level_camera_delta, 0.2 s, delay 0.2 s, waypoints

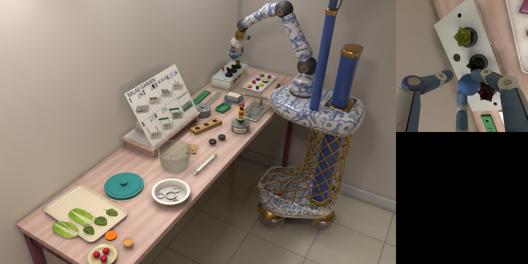R 239 1019 2503, -14 91 38, 7 40 -92, 33, tips 0 -24 146, 21 12 146, -22 12 147. Base. Camera 2074, 0 55 84, 100 0 0

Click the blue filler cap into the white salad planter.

R463531574502501488485t500501500i483498494m516498494 B500500500
